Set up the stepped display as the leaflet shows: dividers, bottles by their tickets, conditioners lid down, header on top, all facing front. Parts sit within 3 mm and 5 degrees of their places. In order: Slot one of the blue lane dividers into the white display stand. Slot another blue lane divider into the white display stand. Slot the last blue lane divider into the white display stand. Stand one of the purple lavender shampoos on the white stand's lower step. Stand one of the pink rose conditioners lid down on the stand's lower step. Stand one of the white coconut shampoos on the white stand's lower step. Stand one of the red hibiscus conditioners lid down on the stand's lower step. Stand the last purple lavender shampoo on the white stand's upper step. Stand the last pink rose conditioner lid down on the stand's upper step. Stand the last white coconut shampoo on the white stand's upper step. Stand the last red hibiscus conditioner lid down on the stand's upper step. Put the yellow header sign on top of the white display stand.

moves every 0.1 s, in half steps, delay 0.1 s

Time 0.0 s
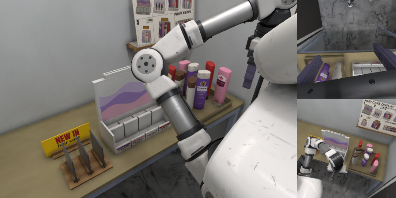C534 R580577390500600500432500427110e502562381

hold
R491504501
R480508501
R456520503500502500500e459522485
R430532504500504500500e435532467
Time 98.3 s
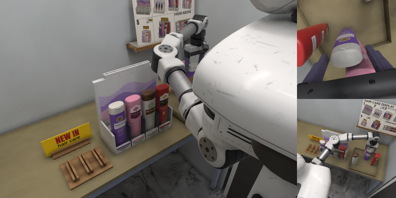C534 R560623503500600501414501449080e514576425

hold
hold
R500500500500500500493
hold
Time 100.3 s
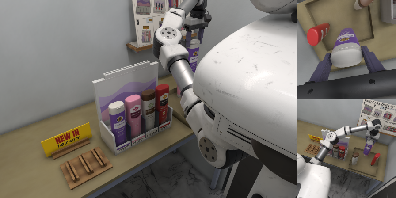C534 R553589495500600501416501446062e516560420

R426492417500496500500
R421500415498496499500
R417500418498494499500
R413500423
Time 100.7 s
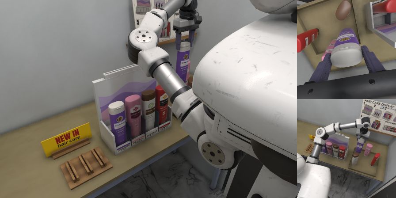C534 R539587479500600501417501444062e496558407

R410502426
R407502429500498500500
R406500431
R405500433
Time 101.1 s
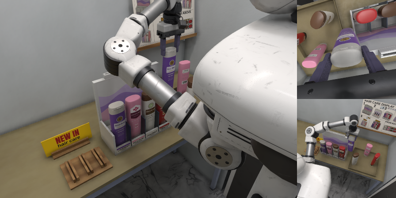C534 R521587464500600502419501442062e480559392

R405500433
R404500432e459498410
R404500432e468486403
R405498433e473492407
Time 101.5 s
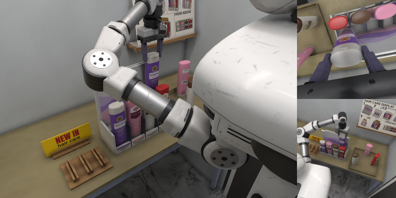C534 R502588450500600501419501442062e470561375

R405500433e473510417
R405500435e482500416
R405500435e490490411
R408498436e496492419
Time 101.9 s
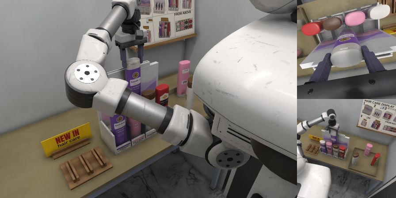C534 R483588437500600501419501442062e464561356

R416498439e493508433
R428500448e493512449
R443500459
R461498473
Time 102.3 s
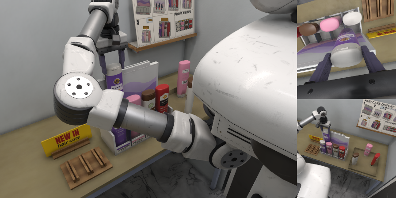C534 R466589425500600501419501442062e463562340

R477496483
R488498491
hold
hold
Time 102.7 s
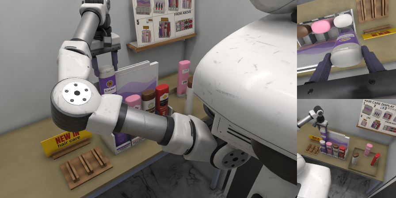C534 R462588422500600501419501442062e463563338

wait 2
R499506502
R497516503
R496530505e501500492
R494538504498500499500e506486489
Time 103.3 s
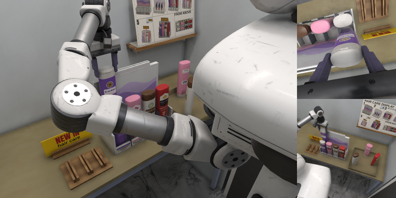C534 R462591423500600501419501442062e463563338

R497546501e502496488
R498550499e495516492
R500548500e492524493
R497540501e494518493
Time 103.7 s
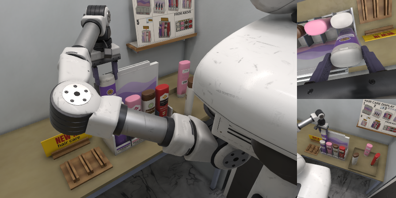C534 R461601423500600500419500442062e462565336

R500526500
R500516500
R503508499
hold
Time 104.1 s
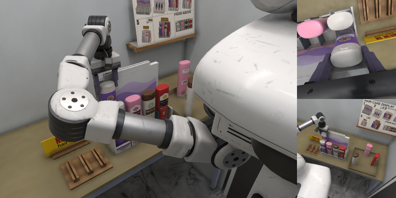C534 R461606423500600500419501442062e462567335

hold
hold
R499502502500500500514
R500502500500500500506
hold
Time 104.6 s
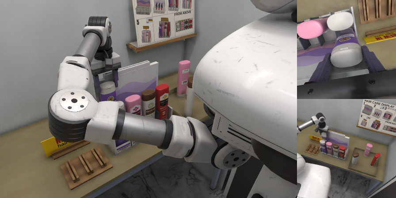C534 R461606423500600500419500442062e462567335

R500502500
R500498500
R500484500
R500468500
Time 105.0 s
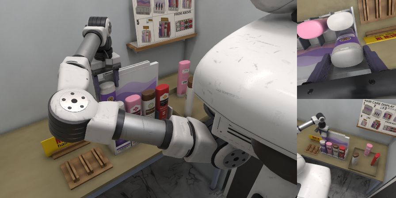C534 R462606423500600500419500442068e462567335

R500444500
R504426501500498500500
R513422511500488500500
R525434524500476500500
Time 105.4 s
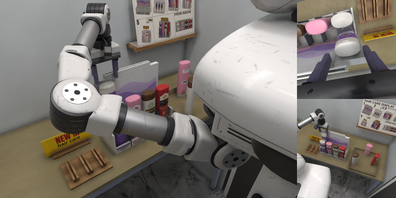C534 R462593424500600500420501439068e464560338

R543456544500458500500
R561476561500444500500
R575492575500430500500
R583498582500424500500e520478578
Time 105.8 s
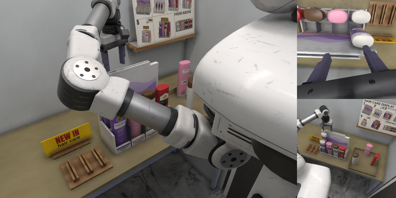C534 R471587433500600500442500419068e466554345

R585500583500420500500e514498588
R585500583501420498500e516506594
R584502584501420498500e524500590
R584506584502420501500e530504592
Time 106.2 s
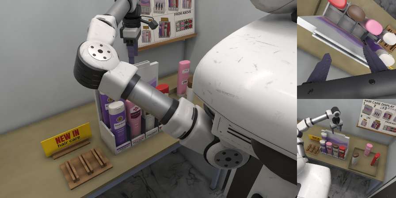C534 R490587452501600500500500400068e472551367

R585510583502418501500e537500590
R585518583500418500500e537514590
R583522582501418498500e542512588
R583528580501420498500
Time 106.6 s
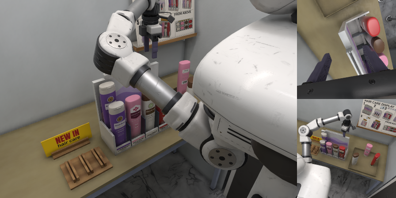C534 R505589466500600500547500412068e477552381

R582532579502420501500
R582534579502420501516e561508578
R580536579502420501500e564518581
R579536580500420500500
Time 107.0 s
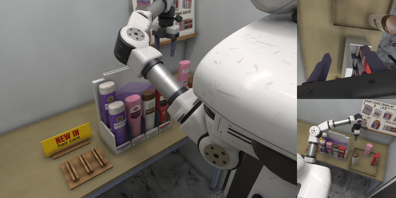C534 R521595482500600500587500450068e488553398

R579536580502420501500
R580536579502420501500
R577536575502422501500
R572534571503426499500
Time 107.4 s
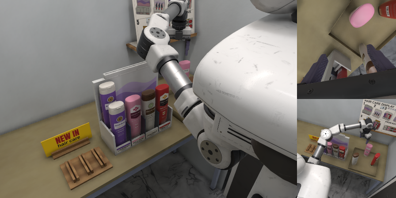C534 R537603498500600500600500503084e504558413

R559536560503438499500
R545534546502454501500
R526530529502472501500
R512524515500486500500
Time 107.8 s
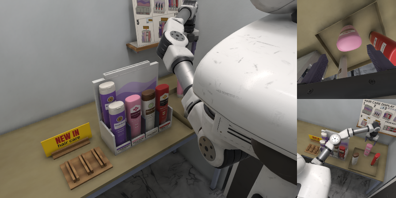C534 R548610509500600500591500541084e521563423

hold
R499504502
R500500500
hold
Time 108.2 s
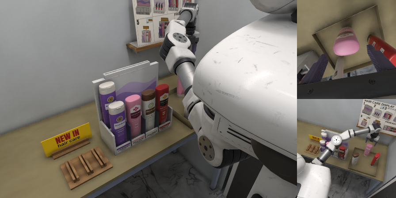C534 R549612511500600500590500544084e523565425

hold
hold
hold
R500502500
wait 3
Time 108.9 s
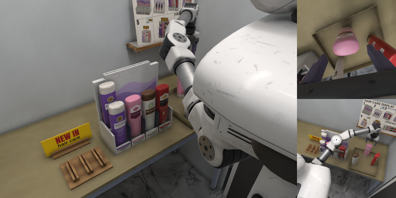C534 R549612511500600500590500544084e523565425

R498508499
R498516499
R497530501
R499536502500502500500
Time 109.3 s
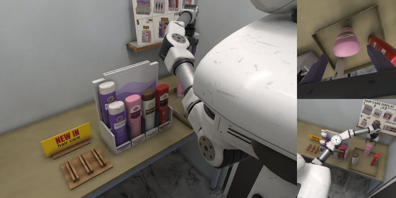C534 R549615510500600500590500544084e522567425

R500540500
R500536500
R500528500
R500518500500500500493
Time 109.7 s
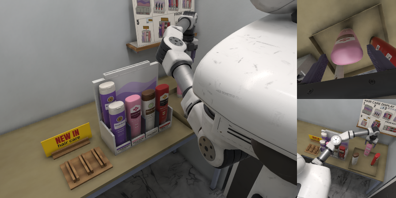C534 R549622511500600500590500543084e520569425

R500508500
hold
R500500500500500500504
hold
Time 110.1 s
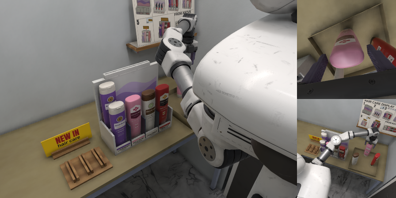C534 R549624511500600500590500543080e520570425

R500500500500500500493
hold
hold
R500500500500500500504
R500500500500500500504
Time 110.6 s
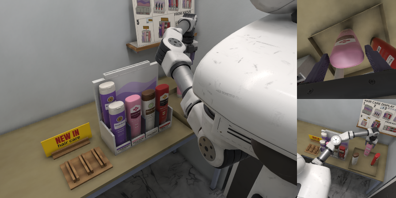C534 R549624511500600500590500543070e520570425

R500500500500500500504
R500500500500500500504
R500500500500500500504
R500500500500500500504
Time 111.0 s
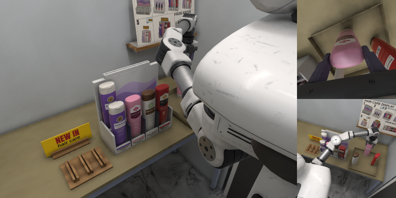C534 R549624511500600500590500543064e520570425

R500500500500500500504
R500500500500500500504
R500498500500500500504
R500486500
R500470500
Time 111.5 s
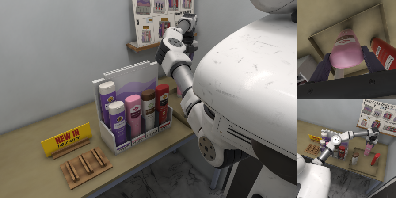C534 R549624511500600500590500543062e520570425

R500446500500506500500
R501426498502518501500
R501416498502544501500
R501418498500572500500
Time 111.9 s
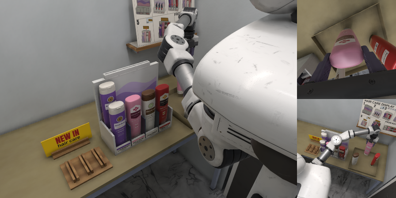C534 R549615511500600500592500539062e522567425

R499420497500590500500
R498422495500596500500
R494426487502598501500
R491438478500598500500
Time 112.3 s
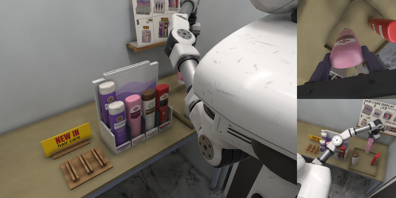C534 R548599510500600500599500484062e528561425

R482450468500598500500
R479462458500598500500
R473474447500598500500
R470486438500598500500
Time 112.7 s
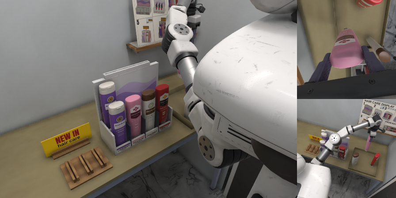C534 R545588503500600501560501420062e518555419

R464494429500598500500
R463498427500598500500
R464498425498598499500
R464500425498598499500
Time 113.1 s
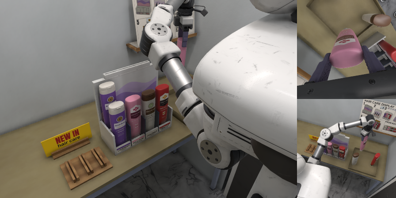C534 R539587491500600502504502400062e504554411

R464500425498596499500
R461502426500592500500
R451500424499580502500
R435500423499566502500
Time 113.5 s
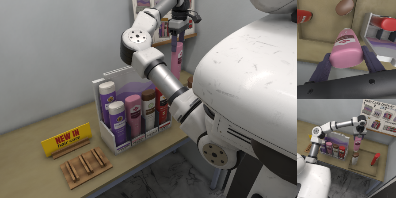C534 R532587476501600501441501419062e489556401

R418500423498540499500
R408500427498518499500
R402500430e445510413
R402500432e451506409
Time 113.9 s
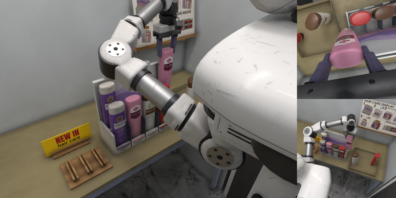C534 R517587460500600501419501442062e476560386

R402500432e460490400
R402500432e469490401
R404500432e472502409
R408500436e476514421
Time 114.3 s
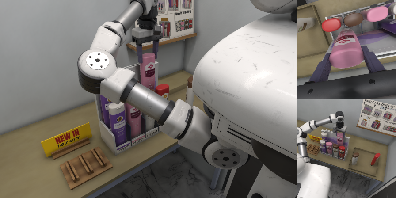C534 R495588445500600501419501442062e466560363

R421498447e485506432
R437498457e496488437
R460498470500500500500e502480454
R475498480e502488471
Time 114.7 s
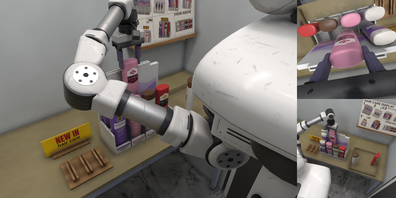C534 R481588436500600501419501442062e464560353

R488498491
hold
hold
hold
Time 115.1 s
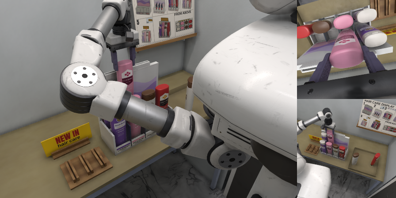C534 R478588433500600500419501442062e465559349

hold
R499508502
R496518505
R493532506
R493540506
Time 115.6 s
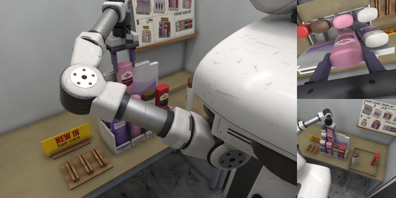C534 R477591434500600501419501442062e464560349

R496550505
R499554502499500502500
R500550500
R500542500
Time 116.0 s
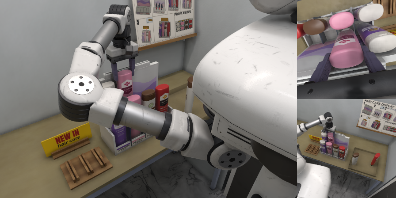C534 R477602434499600500419500442062e462566349

R500528500
R500518500
R500506500
hold
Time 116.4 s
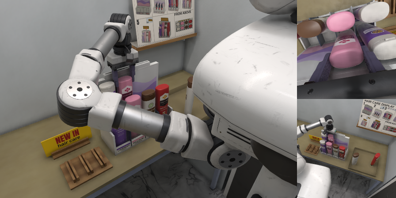C534 R477607435499600500419500442062e461568348

hold
R500504500500500500515
R500504500500500500506
hold
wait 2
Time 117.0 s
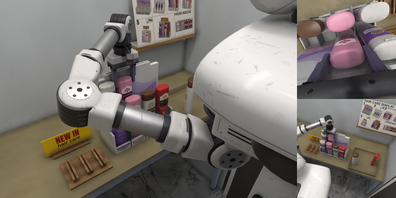C534 R477607435499600501419500442073e461568348

hold
R500490500
R498476499
R500454500
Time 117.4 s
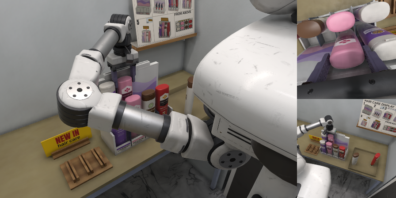C534 R477607434500600500419500442068e461568348

R503434499500498500500
R510426502500486500500
R523436508500470500500
R537458516500448500500
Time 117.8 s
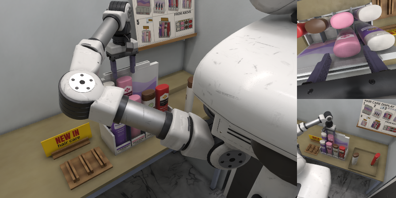C534 R478594435499600501422500437068e464560350

R552480521500426500500e523450517
R564492524500410500500e524456522
R569498526500404500500e517474530
R571500526501400498500e509496540
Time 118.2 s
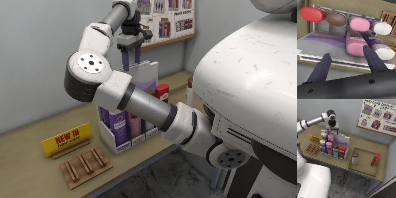C534 R487590438499600500457500410068e468553353

R571500528503400499500e510496542
R569502528503400499500e509502544
R569504526500400500500e512502547
R569510526500398500500e509510550
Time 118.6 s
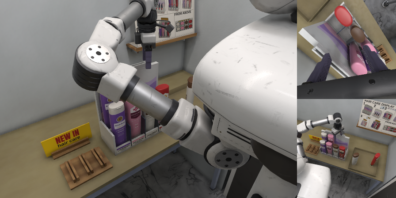C534 R501590444499600501524501403068e470552362

R568516525500398500500e511510551
R568520525503400499500e513506545
R566524524501400498500e515506546
R563526526501400498500e514514550
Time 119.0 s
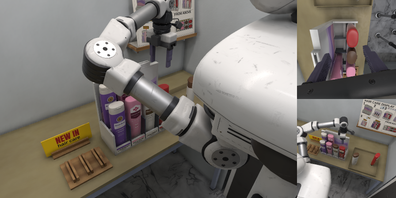C534 R516593449499600500585501448068e473553374

R563530526501400498500e515514551
R564532524500400500512e518516549
R564532524500398500500e521518553
R566532524502398501500e524514551
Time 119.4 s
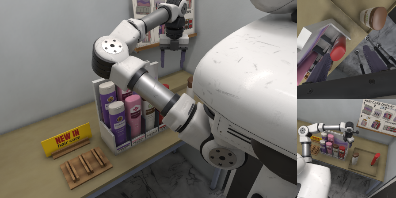C534 R529599454500600500599500515068e477556385

R565532526501400498500e524516551
R564532524501402498500e528504545
R562530523500402500500e528516546
R554530520500412500500e527514542
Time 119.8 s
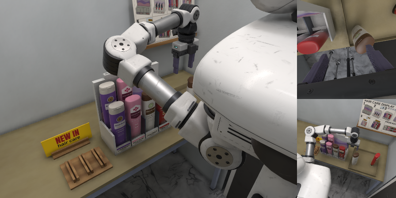C534 R541605459500600500567500574080e482558394

R547532517500426500500e524510534
R531532514500448500500
R519528507500470500500
R508520503501488498500
